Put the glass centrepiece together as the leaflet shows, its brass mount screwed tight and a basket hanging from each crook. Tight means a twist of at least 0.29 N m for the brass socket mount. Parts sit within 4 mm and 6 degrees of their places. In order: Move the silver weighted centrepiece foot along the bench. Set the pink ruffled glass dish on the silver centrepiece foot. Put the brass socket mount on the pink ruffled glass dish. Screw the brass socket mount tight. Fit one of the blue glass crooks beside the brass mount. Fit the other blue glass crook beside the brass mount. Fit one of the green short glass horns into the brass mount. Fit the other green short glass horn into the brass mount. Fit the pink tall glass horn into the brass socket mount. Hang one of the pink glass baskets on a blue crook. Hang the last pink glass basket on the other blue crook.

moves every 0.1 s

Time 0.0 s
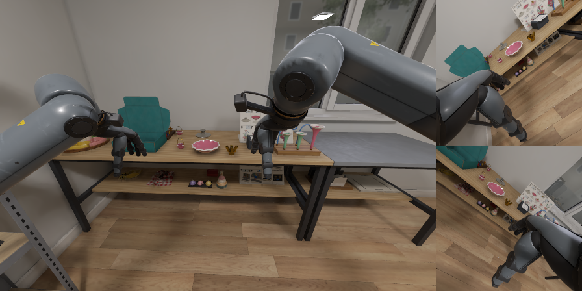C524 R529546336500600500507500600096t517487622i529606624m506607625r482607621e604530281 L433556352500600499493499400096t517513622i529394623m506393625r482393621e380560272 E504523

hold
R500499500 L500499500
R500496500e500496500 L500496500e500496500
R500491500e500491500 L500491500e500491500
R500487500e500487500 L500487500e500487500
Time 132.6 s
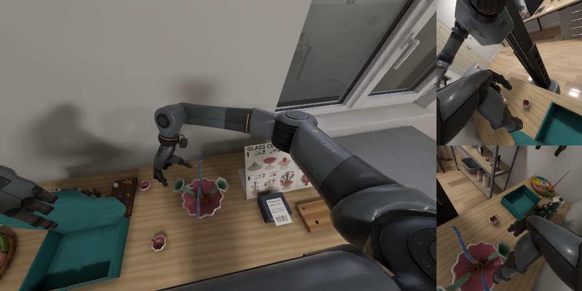C548 R464621326534594499417530453093t517492623i529602625m506602624r487540566e547565321 L393596281500600499404501529047t517497624i527411625m506456575r487460566e383517212 E490548

R553466495499490504500
R557473495498489504500
R560477495498489503500
R561481495498489503500
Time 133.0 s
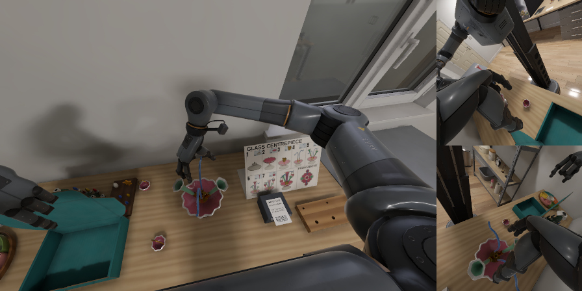C548 R488609324528596504424524440093t517492623i529602625m506602624r487540566e571561320 L393596281500600499404500529047t517497624i527411625m506456575r487460566e383517212 E490548

R562484495498488503500
R563487495498488503500
R564490495497488503500
R564492496497488503500
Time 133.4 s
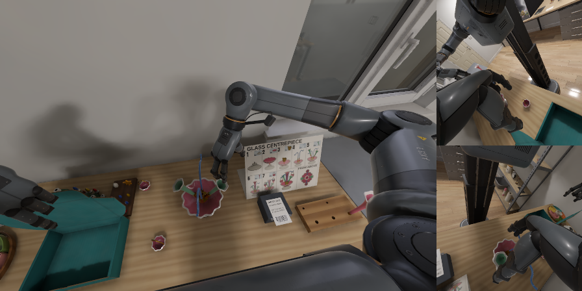C548 R516603322521597506435519427093t517492623i529602625m506602624r487540566e595557309 L393596281500600499404501529047t517497624i527411625m506456575r487460566e383517212 E490548

R564494496497488503500
R563495495497488503500
R564496496497488503500
R565498496497488503500
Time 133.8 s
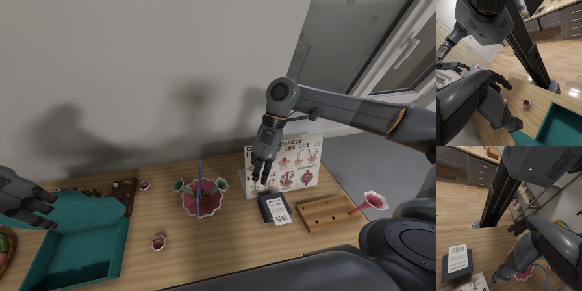C548 R543601320515599506448513415093t517492623i529602625m506602624r487540566e612549292 L393596281500600499404500529047t517497624i527411625m506456575r487460566e383517212 E490548

R565500496497489503500
R564501496497489503500
R565502496497488502500
R564503496497488502500
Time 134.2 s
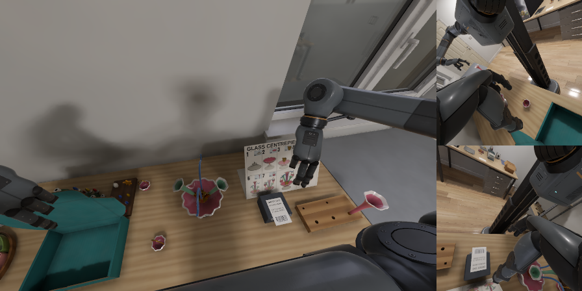C548 R571601318510599504463507407093t517492623i529602625m506602624r487540566e620538275 L393596281500600499404500529047t517497624i527411625m506456575r487460566e383517212 E490548

R565505496496488502500
R566506496496488502500
R565508497497489502500
R565510496497489502500
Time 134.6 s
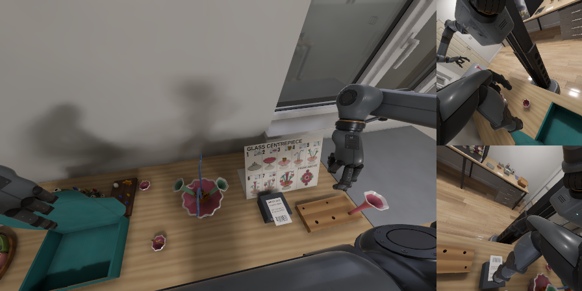C548 R598604316505600500480501402093t517492623i529602625m506602624r487540566e620529265 L393596281500600499404500529047t517497624i527411625m506456575r487460566e383517212 E490548

R564512496496488501500
R563514496496488501500
R563516496496488501500
R563518496497489501500
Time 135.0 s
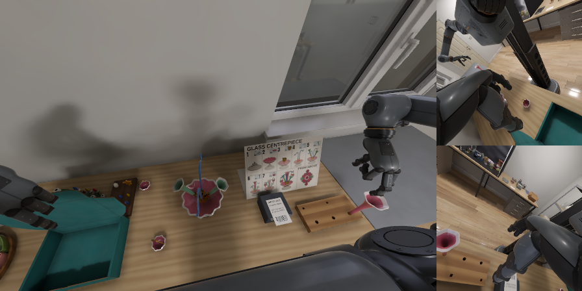C548 R625609314502600494497494400093t517492623i529602625m506602624r487540566e621529264 L393596281500600499404500529047t517497624i527411625m506456575r487460566e383517212 E490548

R561522497497489500500
R560527496496489500500
R556532496497489500500
R551537497497490500500
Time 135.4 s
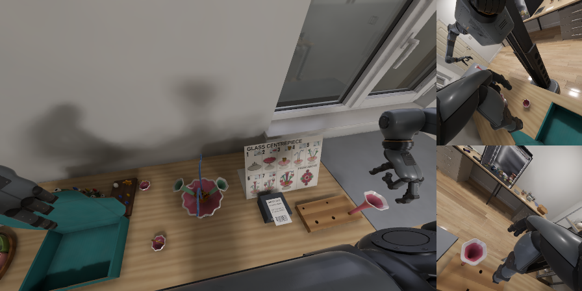C548 R650621313501599490513490401093t517492623i529602625m506602624r487540566e622537268 L393596281500600499404500529047t517497624i527411625m506456575r487460566e383517212 E490548

R540542497498493499500
R527544498499495499500
R515538499
R506529499500498499500
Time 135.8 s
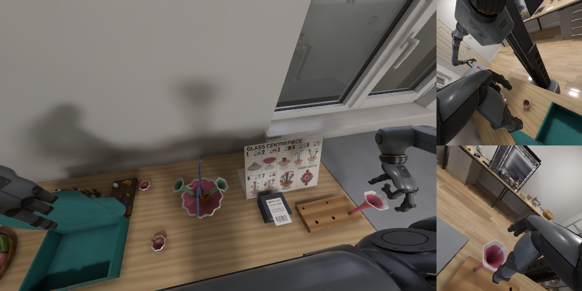C548 R660638312501599488519488403093t517492623i529602625m506602624r487540566e621550273 L393596281500600499404500529047t517497624i527411625m506456575r487460566e383517212 E490548

R501515499
R500505499500500499500
hold
hold
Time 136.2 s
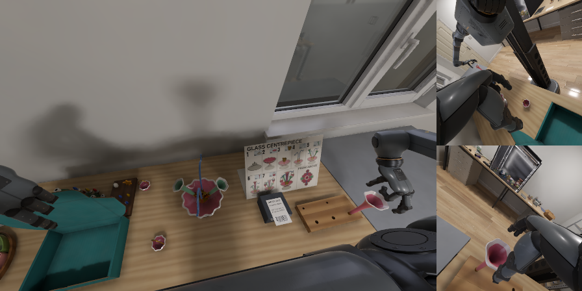C548 R660640312502599488519488403093t517492623i529602625m506602624r487540566e621553274 L393596281500600499404500529047t517497624i527411625m506456575r487460566e383517212 E490548

R500508501501499499500
R500515501501498499500
R500518501501499499500
R500518501
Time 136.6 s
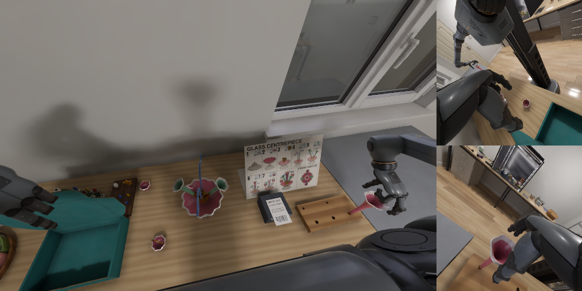C548 R660647312504599489520489403093t517492623i529602625m506602624r487540566e621555275 L393596281500600499404500529047t517497624i527411625m506456575r487460566e383517212 E490548

R500517500
R500515500
R500509500
R500503500
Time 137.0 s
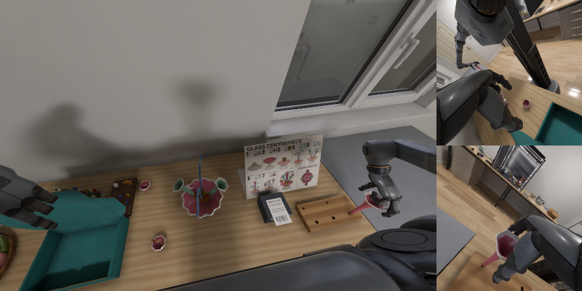C548 R660652312504599489520489403093t517492623i529602625m506602624r487540566e620560277 L393596281500600499404500529047t517497624i527411625m506456575r487460566e383517212 E490548

hold
Rt500505500i500497500m500497500
Rt500507500i500495500m500495500
Rm500495500
Rt500506500i500496500m500495500
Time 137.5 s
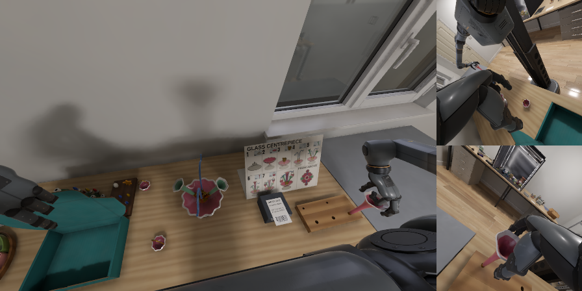C548 R660652312504599489520489403083t517498623i528597625m506598624r487540566e620560277 L393596281500600499404500529047t517497624i527411625m506456575r487460566e383517212 E490548

Rt500507500i500496500m500495500
Rt500507500i500496500m500495500
Rt500507500i500496500m500495500
Rt500506500i500496500m500495500
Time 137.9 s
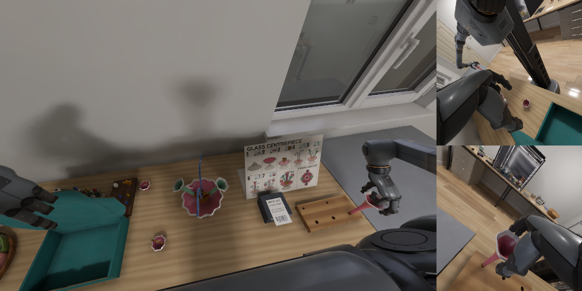C548 R660652312504599489520489403070t517505623i528592625m506592624r487540566e620560277 L393596281500600499404500529047t517497624i527411625m506456575r487460566e383517212 E490548

Rt500506500i500496500m500495500
Rt500501500i500501500m500495500
Ri500501500m500495500
Rm500495500
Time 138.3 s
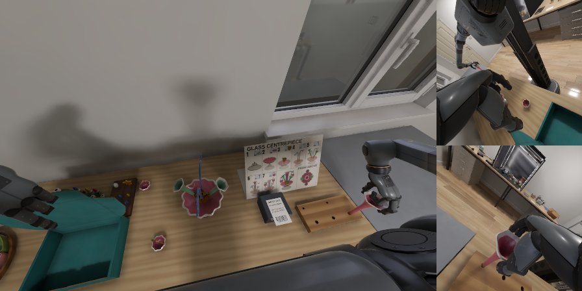C548 R660652312504599489520489403065t517507623i528592625m506586625r487540566e620560277 L393596281500600499404500529047t517497624i527411625m506456575r487460566e383517212 E490548

Rt500506500i500497500m500499500
Rt500514499i500493500m500496499r500500498
Rt501522498i499490500m500493499r500500497
Rm500490498
R500497500t501519498i499488500m500488498r500500497
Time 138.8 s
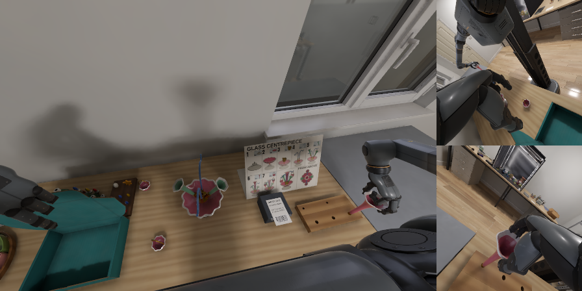C548 R660652312504599489520489403058t517513623i528590624m506586624r487540564e620560277 L393596281500600499404500529047t517497624i527411625m506456575r487460566e383517212 E490548

R500488500r500500497
R500479500
R500474499r500500497
R500476499
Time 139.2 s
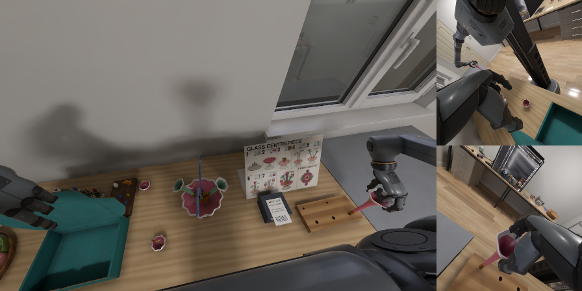C548 R660645312504599489521489403057t516513623i527589624m506586624r487540561e621554275 L393596281500600499404500529047t517497624i527411625m506456575r487460566e383517212 E490548

R500486500
R499496500t502518498r500501498
hold
hold
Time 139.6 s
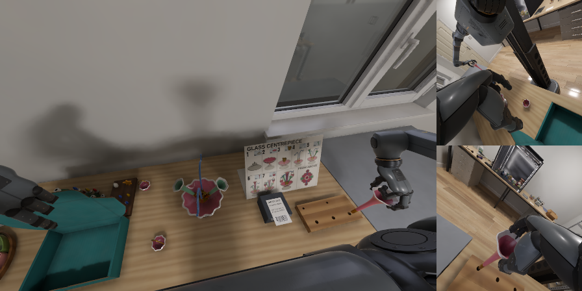C548 R660641312504599489521489403057t517513623i527589624m506586624r487541558e621552274 L393596281500600499404500529047t517497624i527411625m506456575r487460566e383517212 E490548

R494490501500501500500r500501499
R485479501500503500500
R470472502500507500500
R456470503500510500500
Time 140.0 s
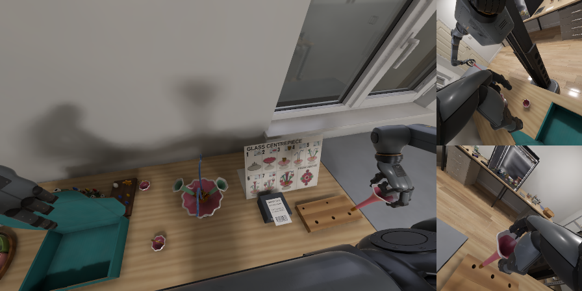C548 R653634313504599489515489402057t517513623i527589624m506586624r487542557e622546272 L393596281500600499404500529047t517497624i527411625m506456575r487460566e383517212 E490548

R447469505499512500500
R444471505499513501500
R442473505500514501500
R442475505500514501500
